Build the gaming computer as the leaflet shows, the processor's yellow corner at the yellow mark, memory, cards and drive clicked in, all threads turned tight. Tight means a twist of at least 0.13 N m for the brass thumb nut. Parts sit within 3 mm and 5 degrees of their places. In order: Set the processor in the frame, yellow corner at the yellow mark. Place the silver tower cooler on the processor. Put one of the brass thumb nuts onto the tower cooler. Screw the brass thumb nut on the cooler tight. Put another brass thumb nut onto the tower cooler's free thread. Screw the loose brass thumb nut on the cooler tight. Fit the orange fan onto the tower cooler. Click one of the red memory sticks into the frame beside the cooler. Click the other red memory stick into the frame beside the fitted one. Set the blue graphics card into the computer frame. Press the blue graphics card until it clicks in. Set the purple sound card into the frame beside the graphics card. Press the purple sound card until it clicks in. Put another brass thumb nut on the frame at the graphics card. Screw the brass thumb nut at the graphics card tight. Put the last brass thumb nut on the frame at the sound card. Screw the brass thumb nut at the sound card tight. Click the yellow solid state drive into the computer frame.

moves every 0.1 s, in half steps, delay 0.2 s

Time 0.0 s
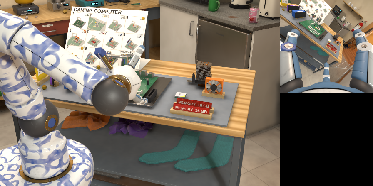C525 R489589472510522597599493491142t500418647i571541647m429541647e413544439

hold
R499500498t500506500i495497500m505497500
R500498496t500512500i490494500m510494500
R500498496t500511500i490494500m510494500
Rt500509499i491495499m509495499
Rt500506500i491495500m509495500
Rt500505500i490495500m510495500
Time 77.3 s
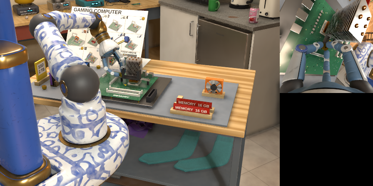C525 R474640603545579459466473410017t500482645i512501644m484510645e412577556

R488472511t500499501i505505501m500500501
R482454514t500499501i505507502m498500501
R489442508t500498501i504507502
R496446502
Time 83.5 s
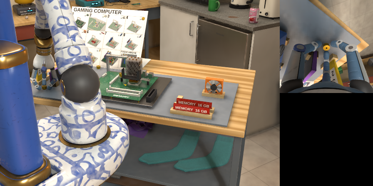C525 R392651598486599504405485528026t500479647i518510647m482511647e427539537

Rt500505500i495498500m505498500
Rt500505500i495497500m505498500
Rt500502499i497498498m503498498
Rt500505497i493495495m507495495
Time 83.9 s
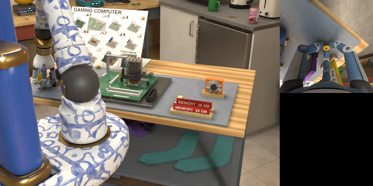C525 R391651598486599504405485528016t500484647i514508648m486509648e428539537

Rt500508495i489493493m511493493
Ri489494494
hold
hold
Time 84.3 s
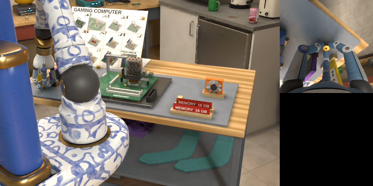C525 R391651598486599504405485528014t500485646i513507646m486508646e428539537

R500476500
R500448500
R499416498
R502394499
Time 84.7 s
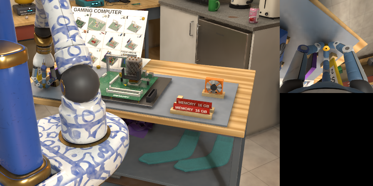C525 R391646598486599504405485528014t500485646i513507646m486508646e429537535

R506380499e517466455
R518380500e520468456
R544394497
R577416496500498500500
